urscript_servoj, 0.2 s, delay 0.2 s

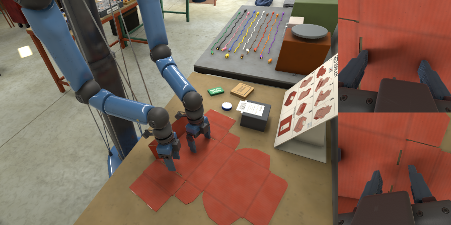R joints -14 4 89 -2 -81 -11, 495 -118 54, 21 1 -98, 43 -90 8, 50. L joints -23 10 75 -4 -75 24, 497 53 17, 19 0 -98, 0 -100 0, 94. Torso joints 787. Base. Camera 860 -445 763, -55 50 -67, 73 68 -9
servoj([-0.2527, 0.0683, 1.5541, -0.0418, -1.4115, -0.1956]) # right
rq_move(120) # right
servoj([-0.4059, 0.1708, 1.3131, -0.0746, -1.3149, 0.4199]) # left
rq_move(0) # left
set_torso([0.787])
set_base([0.000, 0.000, 0.0000])

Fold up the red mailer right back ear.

servoj([-0.0904, 0.3393, 1.1716, 0.0423, -1.4408, -0.1010]) # right
servoj([-0.4018, 0.1740, 1.2614, -0.0699, -1.2794, 0.4092]) # left
set_torso([0.786])
set_base([0.000, 0.000, 0.0001])
